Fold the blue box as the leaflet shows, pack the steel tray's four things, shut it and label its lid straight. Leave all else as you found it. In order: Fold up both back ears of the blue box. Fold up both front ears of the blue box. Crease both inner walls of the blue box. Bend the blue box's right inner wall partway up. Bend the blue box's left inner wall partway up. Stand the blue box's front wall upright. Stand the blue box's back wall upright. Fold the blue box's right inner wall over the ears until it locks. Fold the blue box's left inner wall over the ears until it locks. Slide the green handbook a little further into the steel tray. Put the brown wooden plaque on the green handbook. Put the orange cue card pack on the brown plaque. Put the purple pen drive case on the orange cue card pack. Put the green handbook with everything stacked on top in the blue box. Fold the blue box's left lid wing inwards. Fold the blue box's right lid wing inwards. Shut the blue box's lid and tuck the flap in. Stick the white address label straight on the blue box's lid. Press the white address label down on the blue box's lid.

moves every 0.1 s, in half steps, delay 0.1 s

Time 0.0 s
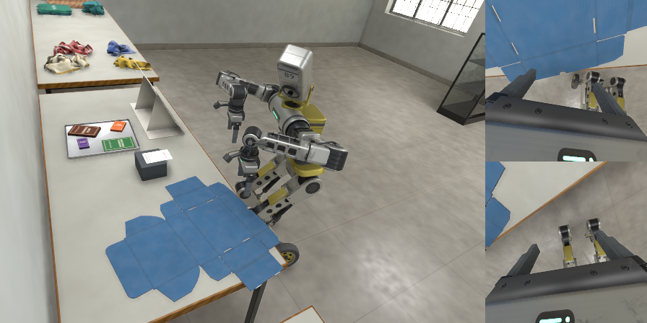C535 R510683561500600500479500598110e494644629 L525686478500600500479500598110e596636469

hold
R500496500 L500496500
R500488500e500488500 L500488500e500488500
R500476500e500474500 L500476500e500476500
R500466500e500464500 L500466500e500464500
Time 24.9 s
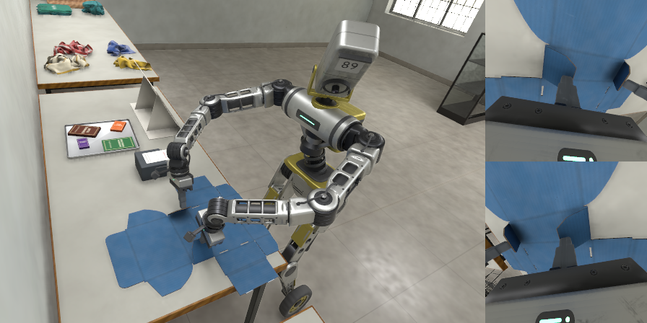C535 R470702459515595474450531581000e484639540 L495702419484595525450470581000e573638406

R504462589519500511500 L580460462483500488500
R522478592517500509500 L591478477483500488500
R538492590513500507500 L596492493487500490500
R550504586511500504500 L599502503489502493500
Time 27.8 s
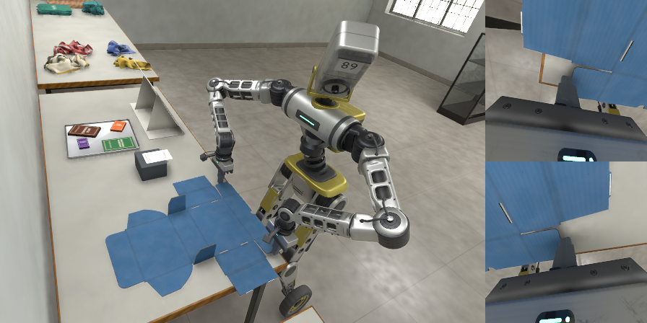C535 R503715513501600497448503585000e487636580 L557715425498600503447497585000e616634389

R521450465489498493500 L479450535509502505500
R526458459491498495500 L475458540509502505500
R530466454489500493500 L472468545511500507500
R530478451485500491500 L470478549515500509500
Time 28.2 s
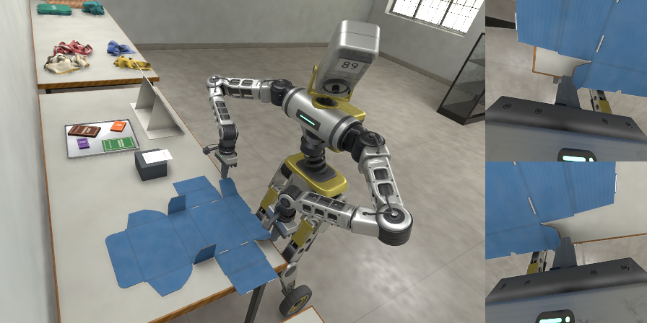C535 R507704507504600493448508585000e486633579 L554704431496600507447491585000e615631389

R532490450484500490500 L470488552515502509500
R532500450485498491500 L468500553515502509500
R530512451487498490500 L470510549515500509500
R530520454487500490500 L472520548516500508500
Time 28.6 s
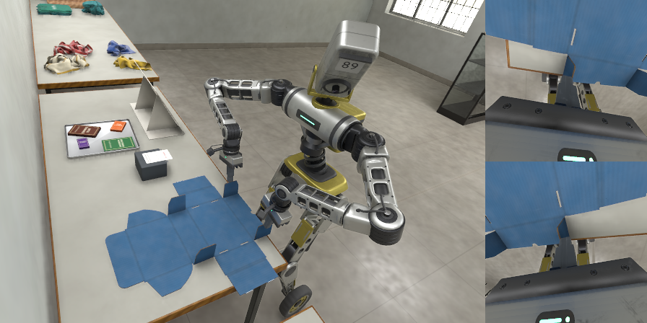C535 R513701496510598482448521583000e484634574 L547701442489598517449479583000e610632389

R528520455485500491500 L472520545515500509500
R526524459485500491500e501520476 L475526543513500510500
R521534463489500493500 L479534537511500507500
R519542470493500498500 L482540529505500503500
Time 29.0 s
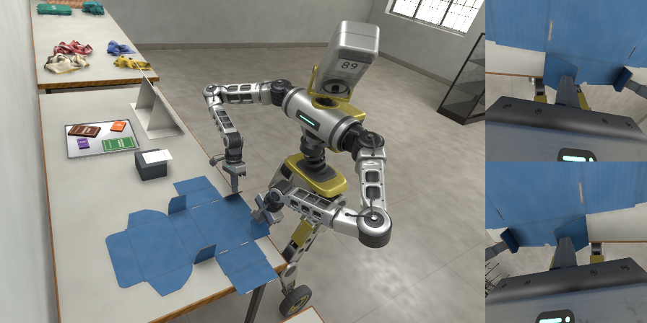C535 R519706487517595473450532580000e484639569 L541706451483595527450468580000e606637391

R514546476 L485546522e474522513
R510546484 L488548517501500502500
R507536489 L493536511
R503518495 L499516506
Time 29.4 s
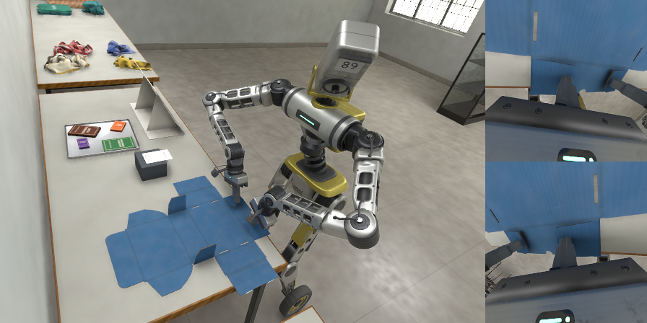C535 R522716482518594471450534580000e485645563 L538716456482594529450466580000e600643394

R498488504 L503488498
R490448516500502497500 L510450484500500497500
R472420529504510499500 L516422462498490494500
R458422541514522502500 L518420442494478489500
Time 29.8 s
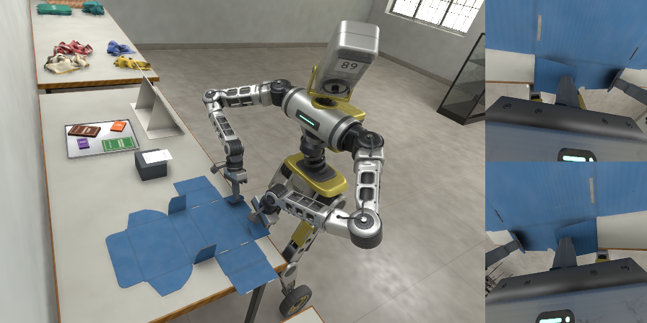C535 R519706486517594472453533582000e484641567 L540707452483595528448467579000e604638392

R445438546521536501500 L514436428491464482500
R432454549523548500500 L511454417488452479500
R423470548523554500500 L506472411488446479500
R419486543520558500500 L502488409491442482500
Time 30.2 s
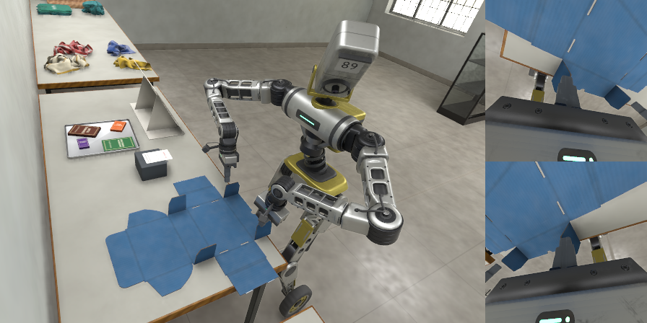C535 R507696495510598481478520595000e484634573 L543696437488598517424480562000e609631389

R418498534517558499500 L495498410494440487500
R416506533514560499500e504486518 L492506412496440488500
R416510533513560500500 L492510412494440489500e506490498
R418512532510560500500 L489512412494440489500
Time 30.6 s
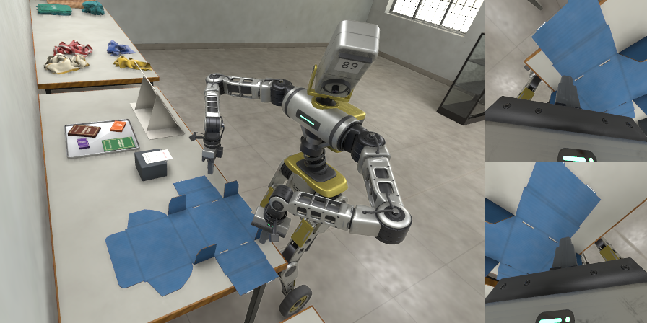C535 R489696502504599490523508597000e485630579 L542696417493599509403491522000e613629389

R420518535510560500510 L493518411494442489510
R424528542511560501508 L503526413495442491508
R432538553511556501510 L517538418495444491510
R444550562510552500500 L529550424494448492500
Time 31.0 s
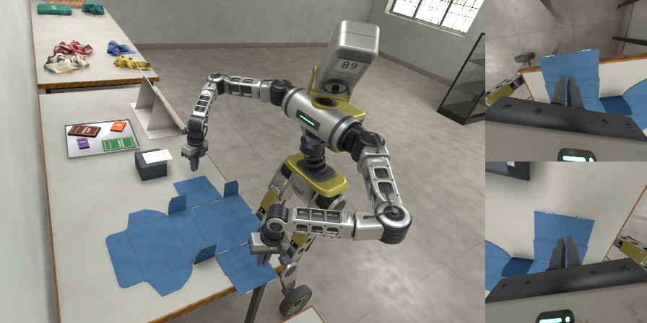C535 R472701511502600497564501577007e486630581 L542701398498600503403499478006e612629389

R462544553506538501500 L529544444495462494500
R484520525504516502500 L515520473498482497500
L503504495
R500500497
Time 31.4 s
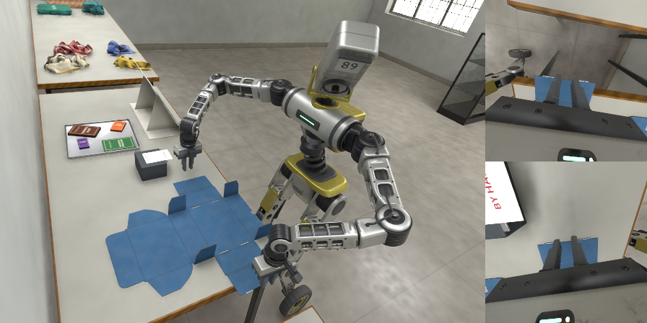C535 R465708519501600501579498561020e488632584 L547708388502600501410502456020e614631389

L500500500
hold
hold
R503526498 L497528502
R503552495 L495554504
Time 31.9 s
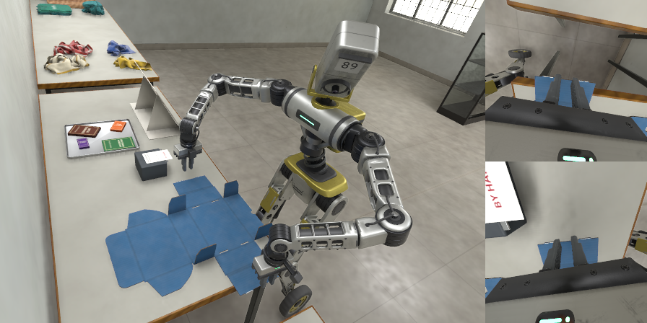C535 R465708519501600502579498561020e488632584 L547708388502600501410502456020e614631389

R505556493 L497556505
R505542493 L495542507
R507522489498502501500 L494524512
R509508485 L491508515
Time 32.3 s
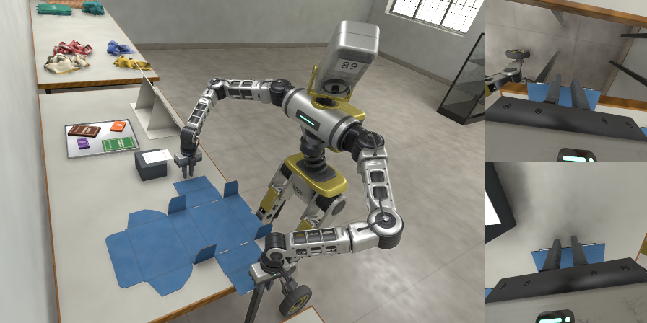C535 R466718518501600502579498562020e487636581 L546718389502600501410502456020e611636390

R507502487 L493500511
R507502489497498500500 L493498508501502504500
R506498488482498509500 L493496508497502522500
R507494487469502519500 L493490511496496537500
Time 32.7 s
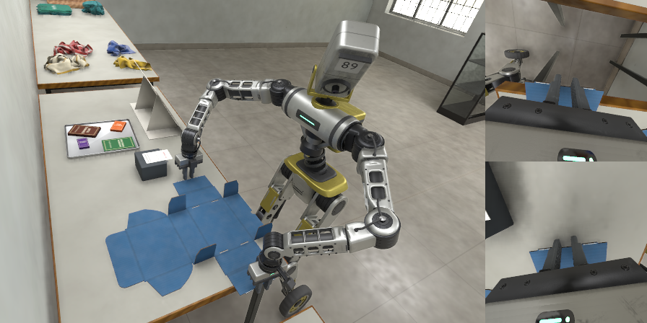C535 R467719517500600502580499560020e487637580 L545719391502600500410501456020e611637390

R509490488474522515500 L494486512498478530500
R509490488484538502500e506494513 L493488511504462515500
R508480484489528496500 L490482513509472508500
R511468479488510494500 L485468520511488507500
